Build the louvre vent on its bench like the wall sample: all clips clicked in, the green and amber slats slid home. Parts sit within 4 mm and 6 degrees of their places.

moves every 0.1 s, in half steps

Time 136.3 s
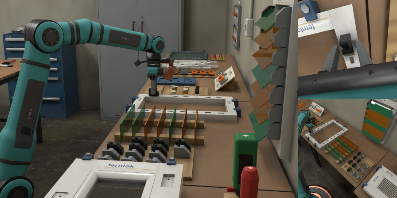C515 R503605689500600500514500599038

R497452494
R496434488
R491426467
R488432441
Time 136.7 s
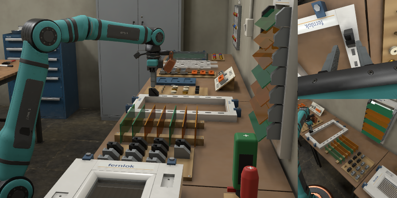C515 R502595686500600500514500599038

R481454408
R477478384
R475492370
R475496366
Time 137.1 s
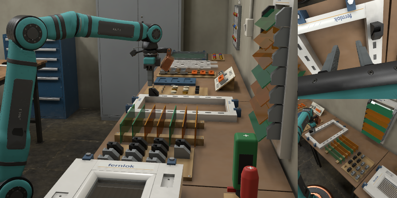C515 R499591666500600501514499599038

R473496367
R473498369
R473498367
R475498366
